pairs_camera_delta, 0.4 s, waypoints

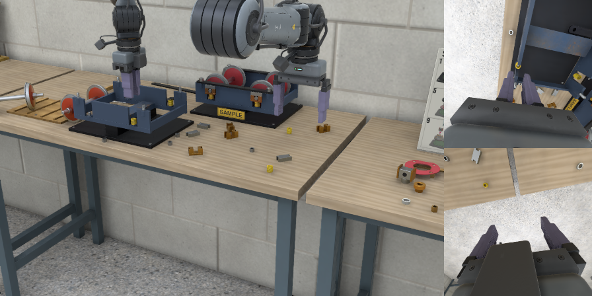R 177 -80 1285, 0 92 39, 88 18 -44, 94. L -258 -160 1621, 0 92 39, 47 -34 81, 20. Base. Camera 638, 0 -92 -39

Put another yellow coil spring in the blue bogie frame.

R: position x=+0 y=+0 z=+0 | L: position x=+0 y=+0 z=+0 rotation rx=-0.2 ry=+0.2 rz=-0.4 | base forward=+11 left=-21 turn_left=+0.0
